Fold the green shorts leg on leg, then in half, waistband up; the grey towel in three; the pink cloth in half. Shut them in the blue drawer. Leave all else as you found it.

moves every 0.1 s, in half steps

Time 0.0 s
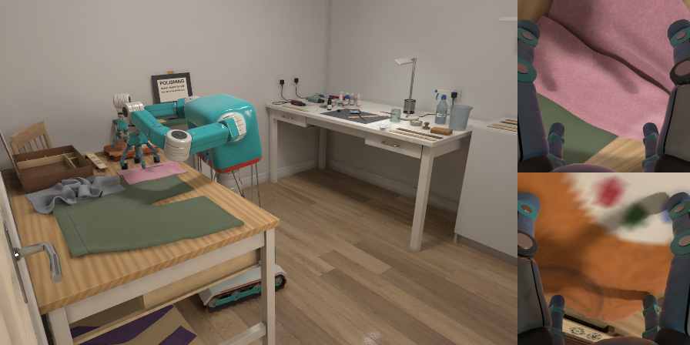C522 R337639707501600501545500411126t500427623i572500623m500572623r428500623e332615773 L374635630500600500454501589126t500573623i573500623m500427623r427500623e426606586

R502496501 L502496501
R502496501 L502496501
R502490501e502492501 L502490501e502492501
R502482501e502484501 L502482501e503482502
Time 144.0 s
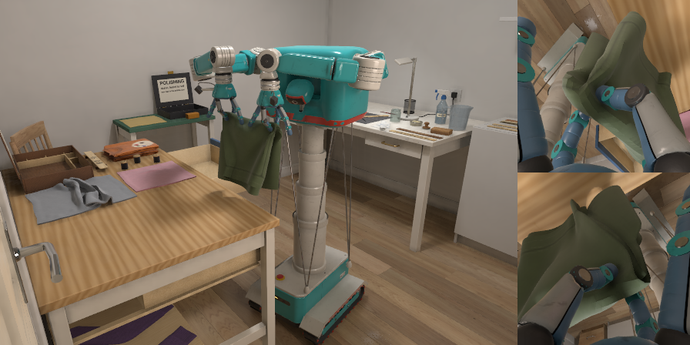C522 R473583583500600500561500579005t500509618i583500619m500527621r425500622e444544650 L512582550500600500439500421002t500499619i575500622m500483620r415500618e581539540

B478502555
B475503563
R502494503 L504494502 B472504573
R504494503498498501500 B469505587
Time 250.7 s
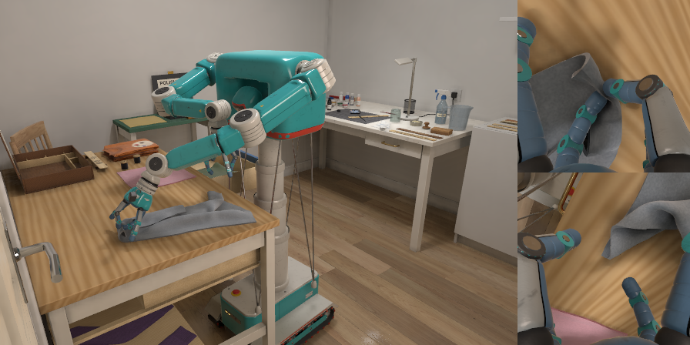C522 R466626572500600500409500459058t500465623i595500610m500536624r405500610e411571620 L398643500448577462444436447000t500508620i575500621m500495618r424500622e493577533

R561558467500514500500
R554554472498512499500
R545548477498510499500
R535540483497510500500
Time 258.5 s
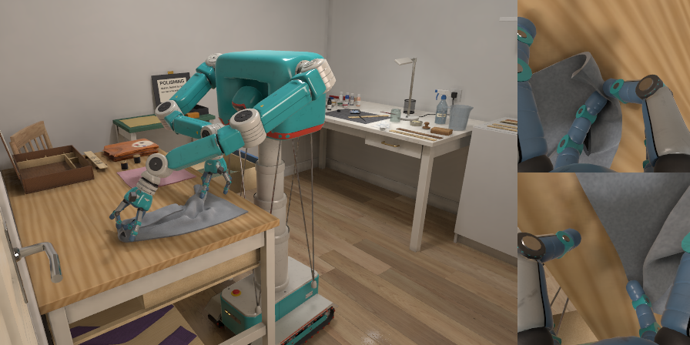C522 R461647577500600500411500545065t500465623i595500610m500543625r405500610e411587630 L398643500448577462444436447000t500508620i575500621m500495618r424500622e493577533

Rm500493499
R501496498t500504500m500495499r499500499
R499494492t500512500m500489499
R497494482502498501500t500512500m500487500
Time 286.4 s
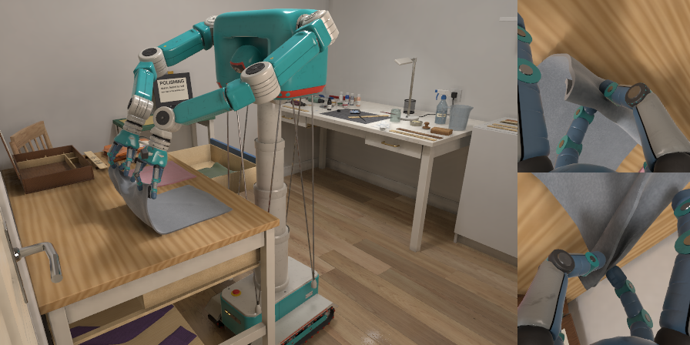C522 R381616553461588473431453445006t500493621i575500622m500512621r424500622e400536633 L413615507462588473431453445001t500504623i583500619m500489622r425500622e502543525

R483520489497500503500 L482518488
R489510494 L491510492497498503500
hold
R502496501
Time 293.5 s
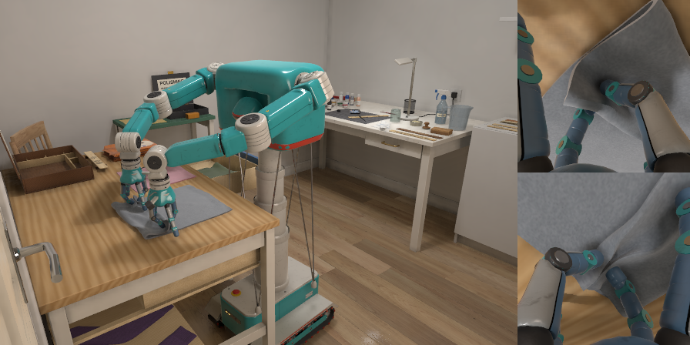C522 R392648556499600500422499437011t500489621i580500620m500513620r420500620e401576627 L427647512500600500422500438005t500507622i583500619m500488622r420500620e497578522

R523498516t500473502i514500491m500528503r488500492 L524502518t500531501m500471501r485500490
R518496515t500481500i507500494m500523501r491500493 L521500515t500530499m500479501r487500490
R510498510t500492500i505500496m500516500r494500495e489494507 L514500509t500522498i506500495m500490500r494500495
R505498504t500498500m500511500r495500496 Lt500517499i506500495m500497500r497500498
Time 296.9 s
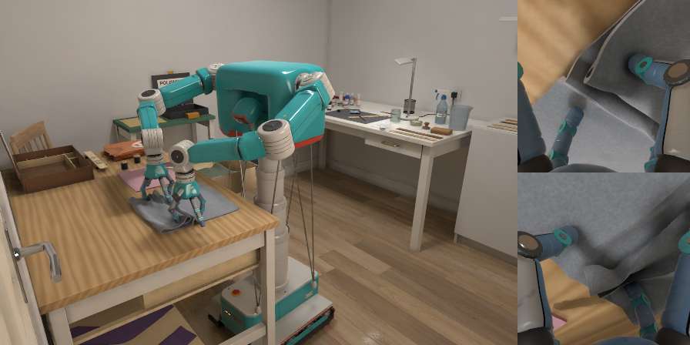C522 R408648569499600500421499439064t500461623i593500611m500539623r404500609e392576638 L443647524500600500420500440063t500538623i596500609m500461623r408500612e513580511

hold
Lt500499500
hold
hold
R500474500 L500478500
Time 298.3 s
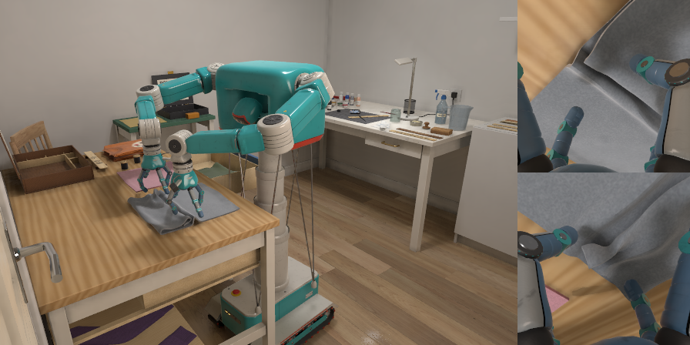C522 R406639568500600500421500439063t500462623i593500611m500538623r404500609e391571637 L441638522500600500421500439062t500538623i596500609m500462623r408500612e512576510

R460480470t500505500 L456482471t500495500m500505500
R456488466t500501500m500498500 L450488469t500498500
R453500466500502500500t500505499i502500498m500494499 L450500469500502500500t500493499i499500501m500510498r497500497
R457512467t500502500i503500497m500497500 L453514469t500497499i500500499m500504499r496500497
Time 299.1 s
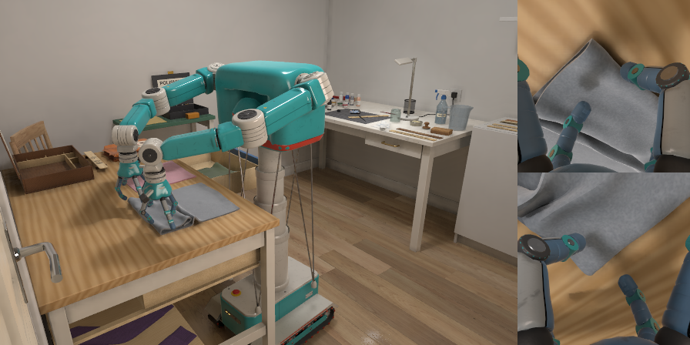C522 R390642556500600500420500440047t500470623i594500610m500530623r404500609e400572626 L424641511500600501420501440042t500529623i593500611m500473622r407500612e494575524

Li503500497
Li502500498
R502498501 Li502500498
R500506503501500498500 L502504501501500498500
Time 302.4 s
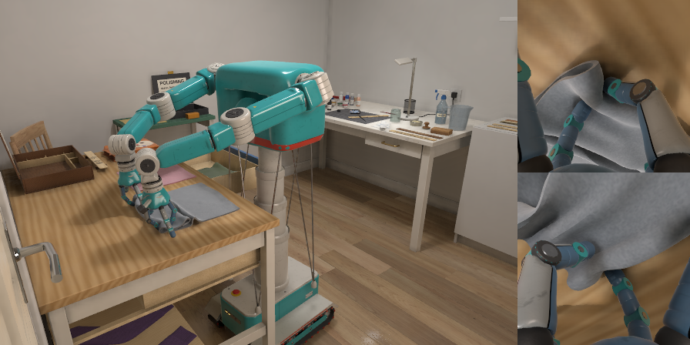C522 R391649557507600505420509440017t500480623i596500609m500510624r404500609e405577622 L424647511507600505420509441020t500507623i592500612m500473623r408500612e485577537

Rt500499500m500494499 Lt500494500
Rm500494499 Lt500494499
Rm500493501 Lm500501500
Rm500493502 Lt500496497i503500497m500507498
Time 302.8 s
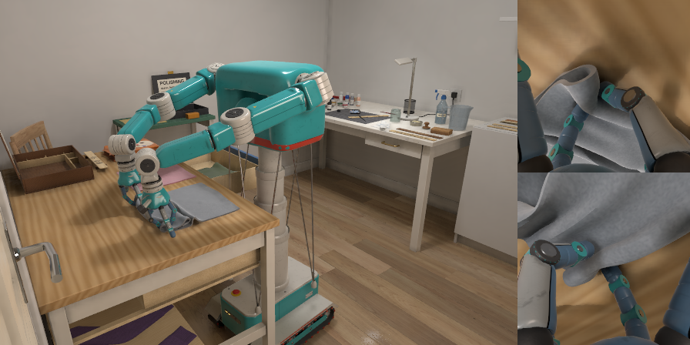C522 R391649557507600505420509440013t500479623i596500609m500506624r404500609e405577622 L424647511507600505420509441014t500501623i592500612m500473623r408500612e485577537

Rm500492500 Lt500494495i501500500m500512496r499500500
Rt500503499i499500501m500493494 Lt500494495i497500502m500514495r503500502
Rt500507497i497500503m500488491r503500502 Li496500503m500511497r505500504
Rt500510497i495500504m500487490r505500504 Li495500504m500509497r505500504
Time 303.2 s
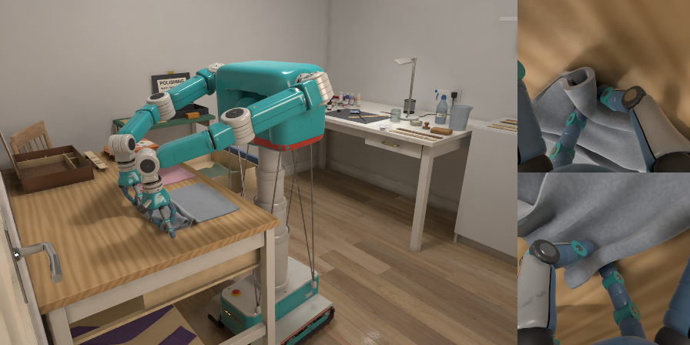C522 R391649557507600505420508440009t500479623i596500609m500500625r404500609e405577622 L424648511507600505420509441006t500498620i591500613m500479621r409500613e485577537

Rt500509497i495500504r505500504 Li494500504r506500504
Ri495500504m500489493r505500504 Lr504500503
Ri495500504r505500504 Lr503500502
Ri494500504m500488493r505500504 Li496500503r503500502
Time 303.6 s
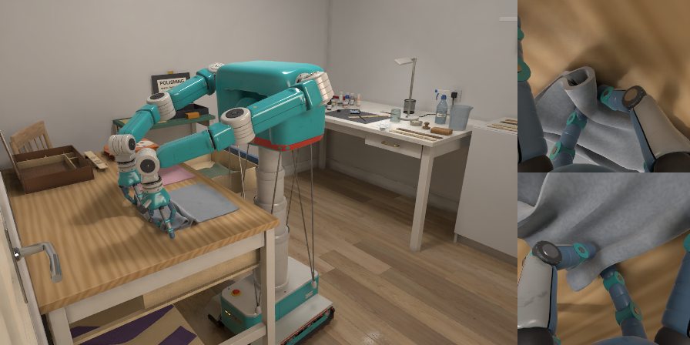C522 R391649557507600505420509440005t500481622i590500614m500500623r410500614e405577622 L424648511507600505420509441006t500499621i584500618m500479621r414500617e485577537

Rt500508497i494500504m500486492r506500504 Lt500494496i495500503m500510496r502500501
R502496501499500504500t500513493i494500504m500479485r506500504 L500496500497500503500t500489493i497500502m500517492
R505492504496500507500t500514493i494500503m500478484 L505494504496500505500t500489492i500500499m500518491r502500501
Ri494500503r505500503 L509494505498500506500i500500499r503500502
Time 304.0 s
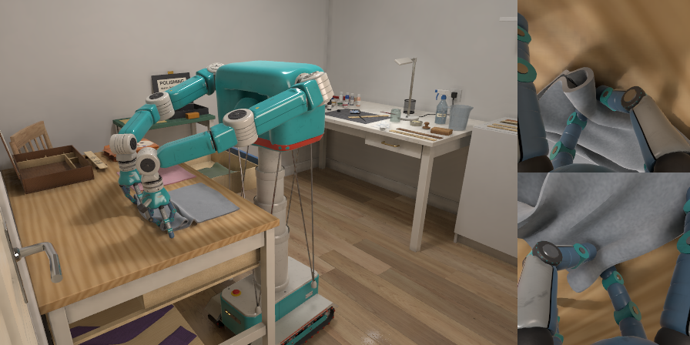C522 R391649557505600504420506440004t500482622i583500618m500499623r417500618e403576624 L424647511506600504419507441004t500498620i581500620m500480621r416500618e488577532

R503496505 Lt500489492i499500500m500517492r504500502
Ri495500503 Li496500502
Li495500502
Ri496500502r501500501 Lr503500502
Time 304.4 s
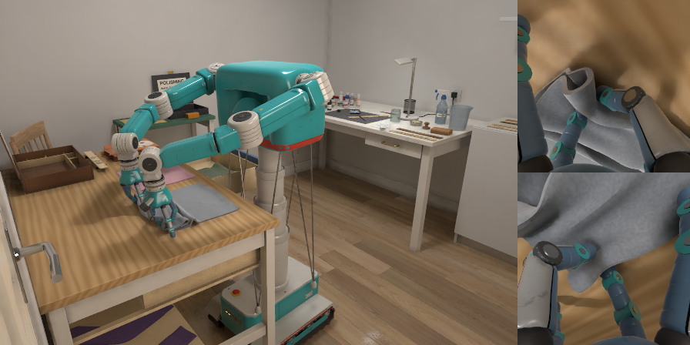C522 R391648558504600503420505440004t500482622i579500620m500499623r420500620e402576625 L425647512504600503419505441004t500498620i579500620m500480621r419500619e491578528

Ri498500501 Lr504500502
hold
Ri499500500r498500498 Lr502500501
Rr496500497 Lr502500501
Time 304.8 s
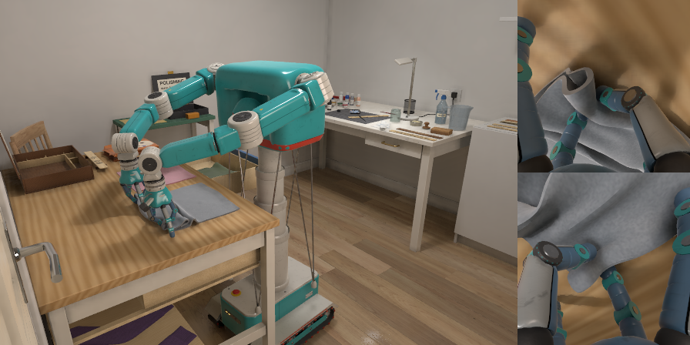C522 R391648557504600503420505440004t500482622i577500621m500499623r420500621e402576625 L425647512504600504419505441004t500498620i575500621m500480621r421500621e491578528

Rr497500498
Rr502500501
hold
Ri498500501
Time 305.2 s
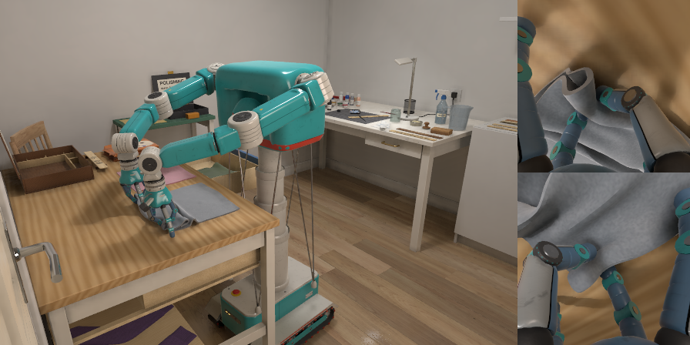C522 R391648557504600503420505440004t500482622i577500621m500499623r420500620e402576625 L425647512504600504419505441004t500498620i575500621m500480621r421500621e491578528

L500498500
Rr502500501
hold
hold
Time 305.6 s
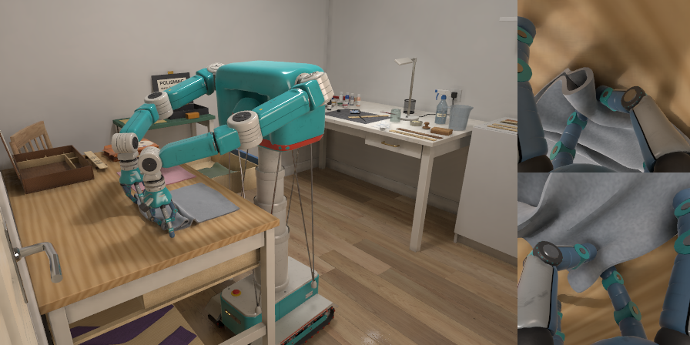C522 R391648557504600503420505440004t500482622i576500621m500499623r422500621e402576625 L424647512504600504419506441004t500498620i575500621m500480621r421500621e490578529

R505482504497500503500 L506482502499500502500
R511466509496500505500 L511466506496498505500
R515454513495500506500e466470529 L518456510495500506500
R518450515495500506500e467466527 L523450514495500506500
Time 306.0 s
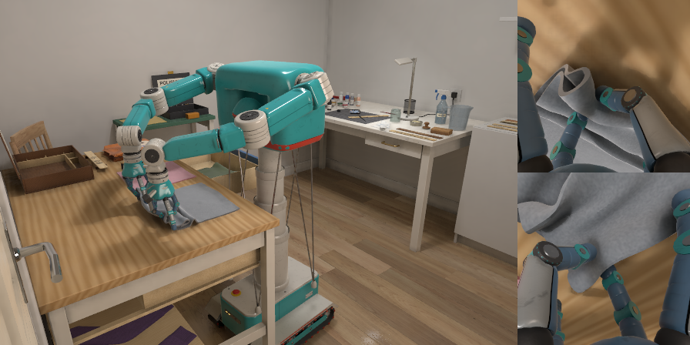C522 R394642559500600500420501440003t500482622i575500622m500499623r422500621e397573629 L427640513501600500419501441004t500498620i575500621m500480621r422500621e496576522

R523446519495500506500 L527446517496500505500
R531446523496500505500 L529446521498500506500
R534442525496500505500 L534444525498500506500
R538444526497500503500 L538444526497500503500
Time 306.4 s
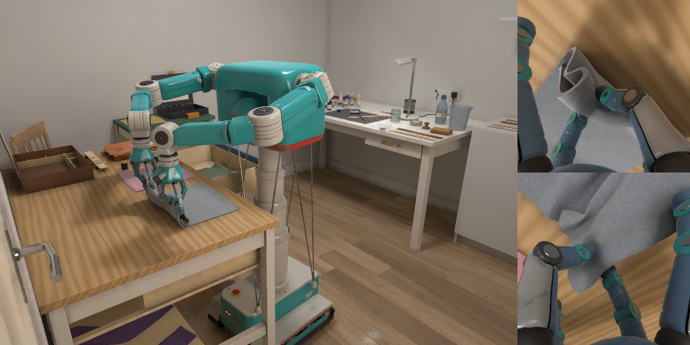C522 R400630564496600497420495440003t500482622i575500622m500499623r422500621e391566636 L433629517497600498419496441004t500498620i575500621m500480621r422500621e506571512

R538444529499500504500 L538442526497500503500
R537442528498500506500 L538442526496500505500
R534442525496500505500 L536442525498500506500
R535446524496500505500 L534446525499500504500
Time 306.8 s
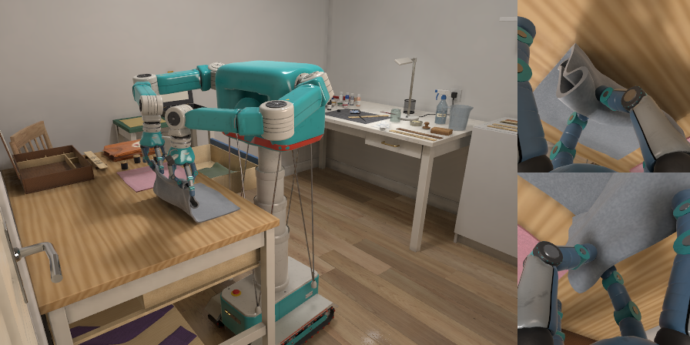C522 R407619569493600495420491440003t500482622i575500622m500499623r422500621e387560640 L440617523493600495420491441004t500498620i575500621m500480621r422500621e513565507

R531450523496500505500e493466512 L531450523497500503500
R526452519496500505500 L527452520496500505500r501500500e519486490
R521456515496500505500 L521456515496500505500
R518466512499500504500 L517466511497500503500r501500500
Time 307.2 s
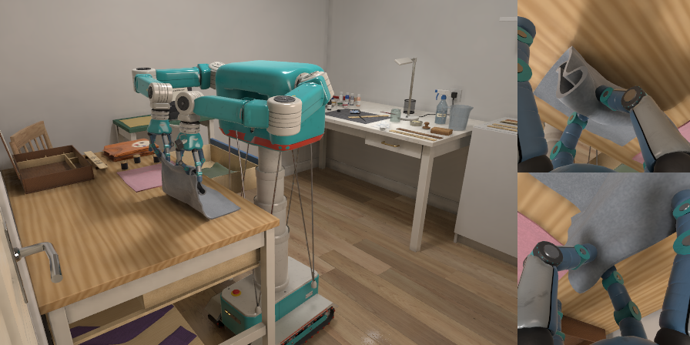C522 R412609573489599492421486441003t500483622i575500622m500499623r422500621e386554642 L445608526490599492420487441004t500498620i575500621m500481621r423500621e518562504

R509478508 L509478508r502500501
R505492504500500500500 L505490504
hold
R502496501
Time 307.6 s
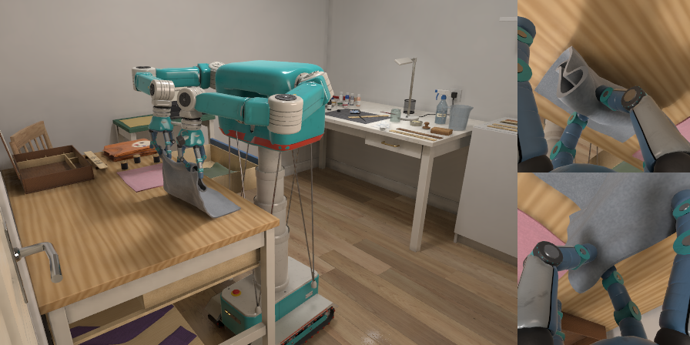C522 R413608573489599492421486441003t500483622i575500622m500499623r422500621e386552642 L446607527489599492420487441004t500498620i575500621m500481621r424500622e519561504

hold
hold
hold
R534500525503500497500 L535500524501500498500
R567504548504500495500 L567502548504500495500
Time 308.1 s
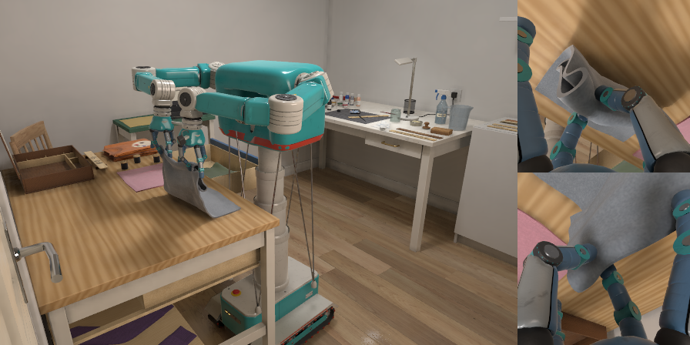C522 R415608575490599493421487441003t500483622i575500622m500499623r422500621e386552643 L448607529490599493420488441004t500498620i575500621m500481621r425500622e520561503

R581504559505500494500 L584502559506500492500
R576504555505500494500 L576504555506500492500
R546502535504500495500e501500498 L546502533
Re499496502 L518498513
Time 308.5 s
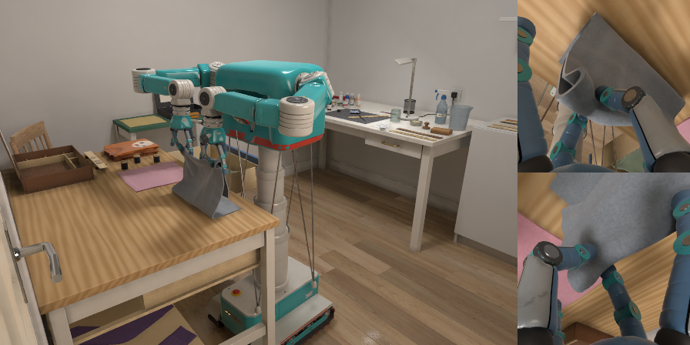C522 R430609585493600496420492440003t500482622i575500622m500499623r422500621e386554643 L463608539494600496419493441004t500498620i575500621m500481621r425500622e526562501

L503496503
R502498501
hold
hold
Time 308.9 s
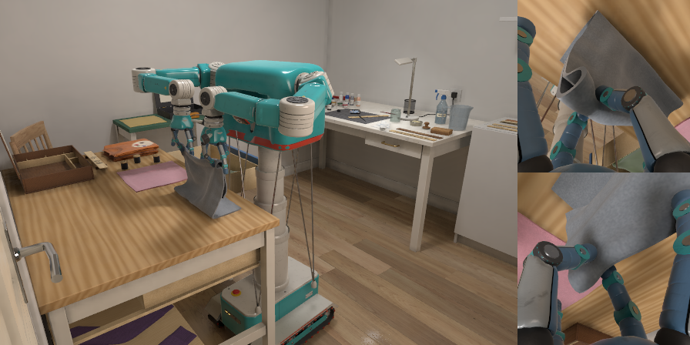C522 R430610585494600496420492440003t500482622i575500622m500499623r422500621e386553643 L463608539494600496420493441004t500498620i575500621m500481621r425500622e526562501

hold
hold
L502494501
hold
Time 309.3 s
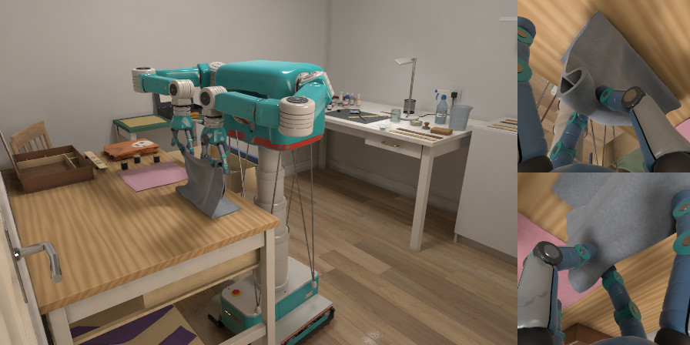C522 R430610585494600496420492440003t500482622i575500622m500499623r422500621e386553643 L463608539494600496419493441004t500498620i575500621m500481621r425500622e526562501

hold
hold
hold
hold
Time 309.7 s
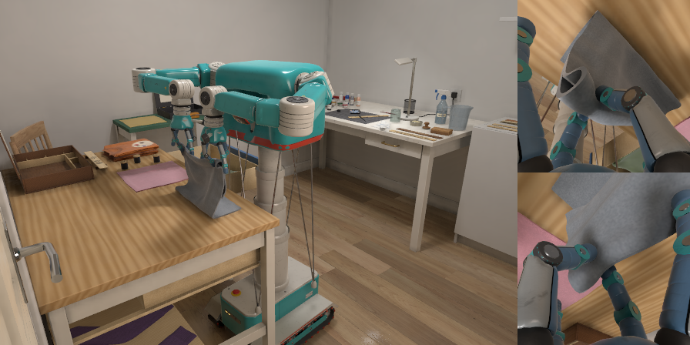C522 R430610585494600496420492440003t500482622i575500622m500499623r422500621e386553643 L463608539494600496419493441004t500498620i575500621m500481621r425500622e526562501

hold
hold
hold
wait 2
R488496493 L489498491506500505500
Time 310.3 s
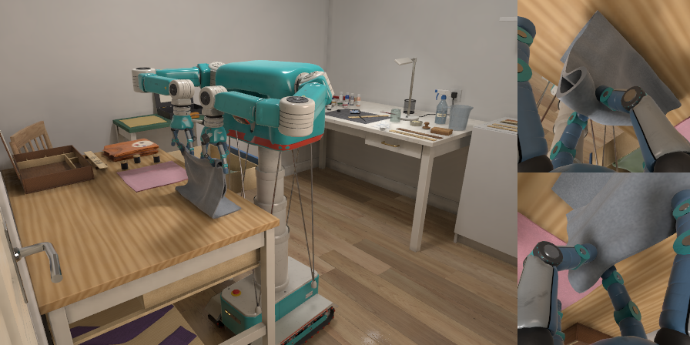C522 R430610585494600496420492440003t500482622i575500622m500499623r422500621e386553643 L463608539494600496419493441004t500498620i575500621m500481621r425500622e526562501

R476498482 L477498481515500510500
R466500475499500502500 L468500473521500515500
R460500472497500503500 L462500471523500519500
R457500470 L459500468526500522500
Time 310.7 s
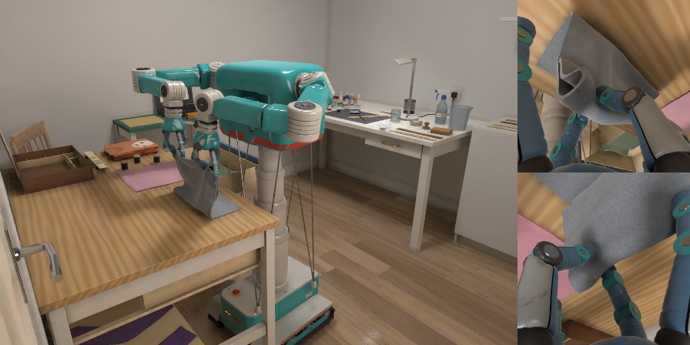C522 R423610580493600495420491440003t500482622i575500622m500499623r422500621e386554643 L456609534484598510420493440004t500498620i575500621m500481621r425500622e531565500

R459500471497500503500 L459500468525502520500
R465498473 L465500471522502518500
R471498479 L472498477518500515500
R483496489499500502500 L485498487510500510500
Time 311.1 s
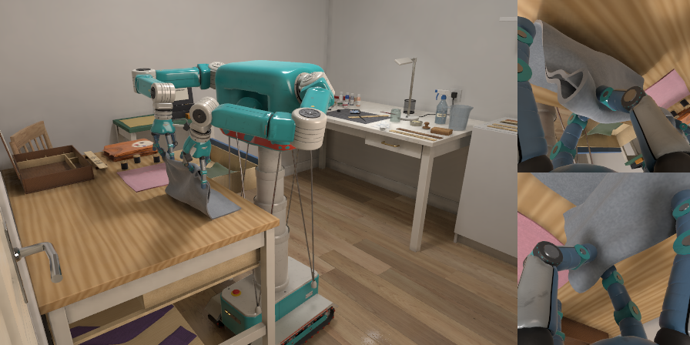C522 R414611574492599494420490440003t500482622i575500622m500499623r422500621e386554642 L448609528471592528421493440004t500498620i575500621m500481621r425500622e534570500

hold
hold
hold
L502496501
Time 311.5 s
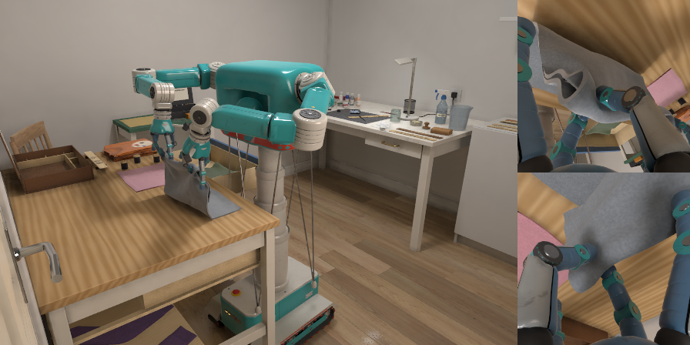C522 R414611574491599494420489440003t500482622i575500622m500499623r422500621e386554642 L447609528470591527420492440004t500498620i575500621m500481621r425500622e534571500

R502498501
hold
hold
hold
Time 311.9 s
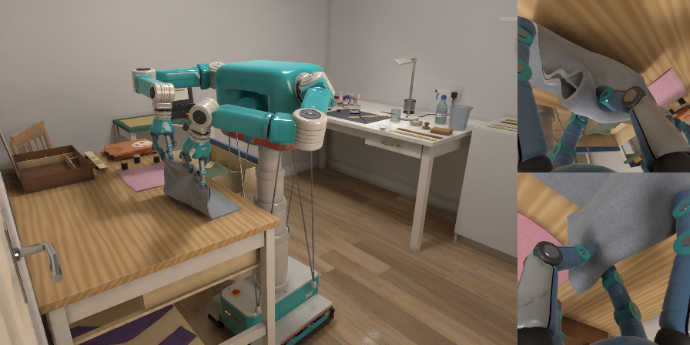C522 R414611574491599494420489440003t500482622i575500622m500499623r422500621e386554642 L447609528470591527420492440004t500498620i575500621m500481621r425500622e534571500

hold
hold
hold
hold
hold
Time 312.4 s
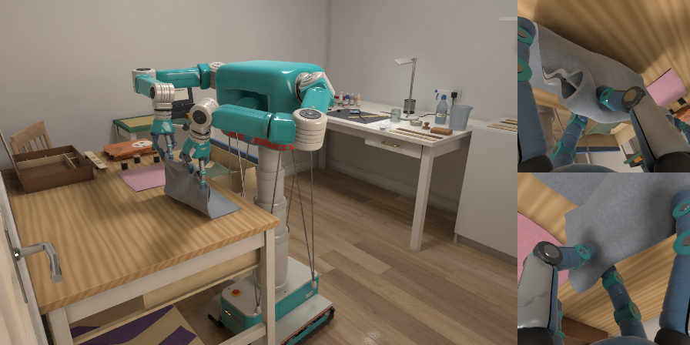C522 R414611574491599494420489440003t500482622i575500622m500499623r422500621e386554642 L447609528470591527420492440004t500498620i575500621m500481621r425500622e534571500

hold
hold
R502498501 L502498501498498499500
R502508501 L502508501491498495500
R502518501499500502500 L502518504481498492500
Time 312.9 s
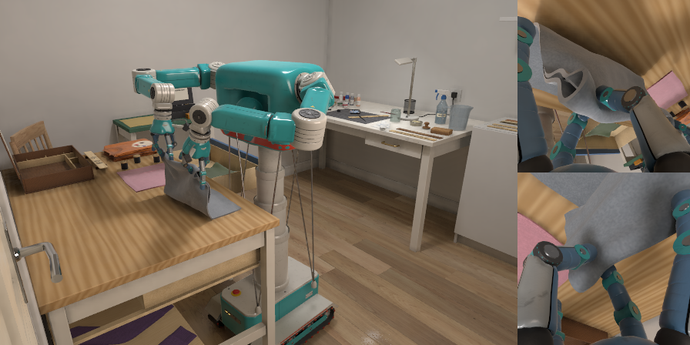C522 R414611574491599494420489440003t500482622i575500622m500499623r422500621e386555642 L447610528471592526421492439004t500498620i575500621m500481621r425500622e533570500

R503524505497500503500 L502522507475496490500
R508524506496500505500 L507522511473496488500
R518522512496500505500 L518522515475498490500
R526524519496500505500 L526522522476498491500
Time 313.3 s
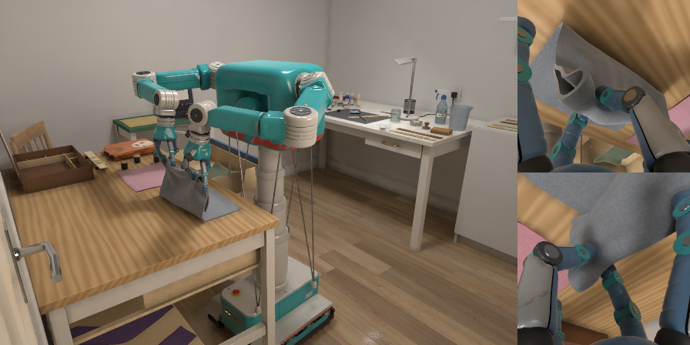C522 R416617575488599492421486441003t500483622i575500622m500499623r422500621e386558642 L449616529479598506421487440004t500498620i575500621m500481621r425500622e528569501

R531526523496500505500e500506500 L529524524481498495500
R529528521495500506500e501510498 L529526524484500497500
R529528521494500508500 L531530523486500501500
R531530523494500508500 L531530523486500501500
